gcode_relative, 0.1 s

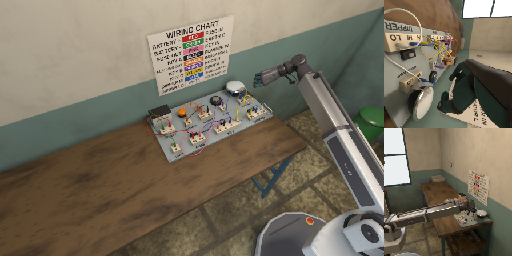R 850 -15 168, 72 26 -64, -33 94 1, 16, tips 17 23 105, 17 72 106, 6 36 87, -8 32 79, -18 33 71. Base. Camera 158 648 841, 60 -23 -76, -39 -92 -3

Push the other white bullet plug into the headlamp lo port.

G91 G1 X-19.0 Y0.1 Z14.8 A0.0 B0.0 C0.0 S23.8
